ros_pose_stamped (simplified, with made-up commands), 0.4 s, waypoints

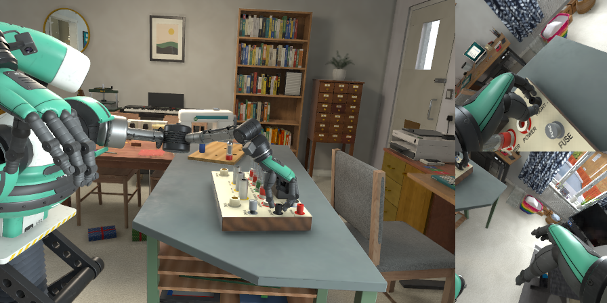R 343 -328 286, 1 0 -100, 100 0 1, 96, tips 15 -12 123, 21 106 124, 4 106 125, -13 107 122, -28 104 102. L 671 152 74, -1 -2 -100, -100 3 1, 19, tips 15 -30 124, 24 -64 125, 7 -64 124, -10 -40 59, -21 -39 53. Base. Camera 643 -729 433, -13 96 -24, 99 15 5
right_pose: {position: {x: 0.3433, y: -0.3281, z: 0.2856}, orientation: {x: 0.707, y: 0.707, z: 0.002, w: 0.003}}
right_gripper: {position: 0.0960}
right_thumb: {thumb_x: 0.0150, thumb_y: -0.0120, thumb_z: 0.1231}
right_index: {index_x: 0.0211, index_y: 0.1056, index_z: 0.1242}
right_middle: {middle_x: 0.0039, middle_y: 0.1063, middle_z: 0.1253}
right_ring: {ring_x: -0.0125, ring_y: 0.1067, ring_z: 0.1216}
right_little: {little_x: -0.0281, little_y: 0.1044, little_z: 0.1022}
left_pose: {position: {x: 0.6713, y: 0.1518, z: 0.0735}, orientation: {x: 0.695, y: -0.719, z: 0.002, w: 0.009}}
left_gripper: {position: 0.0192}
left_thumb: {thumb_x: 0.0150, thumb_y: -0.0296, thumb_z: 0.1242}
left_index: {index_x: 0.0238, index_y: -0.0636, index_z: 0.1250}
left_middle: {middle_x: 0.0065, middle_y: -0.0640, middle_z: 0.1245}
left_ring: {ring_x: -0.0098, ring_y: -0.0401, ring_z: 0.0588}
left_little: {little_x: -0.0215, little_y: -0.0392, little_z: 0.0534}
base: {forward: 0.0000, left: 0.0000, turn_left: 0.000}

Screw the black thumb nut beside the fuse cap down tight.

right_pose: {position: {x: 0.3440, y: -0.3273, z: 0.2864}, orientation: {x: 0.707, y: 0.707, z: 0.000, w: 0.000}}
left_pose: {position: {x: 0.6713, y: 0.1518, z: 0.0735}, orientation: {x: 0.938, y: -0.348, z: -0.001, w: 0.007}}
left_gripper: {position: 0.0188}
left_thumb: {thumb_x: 0.0149, thumb_y: -0.0318, thumb_z: 0.1246}
left_index: {index_x: 0.0238, index_y: -0.0627, index_z: 0.1250}
left_middle: {middle_x: 0.0065, middle_y: -0.0623, middle_z: 0.1254}
left_ring: {ring_x: -0.0100, ring_y: -0.0401, ring_z: 0.0648}
left_little: {little_x: -0.0211, little_y: -0.0389, little_z: 0.0587}
base: {forward: 0.0000, left: -0.0003, turn_left: 0.000}
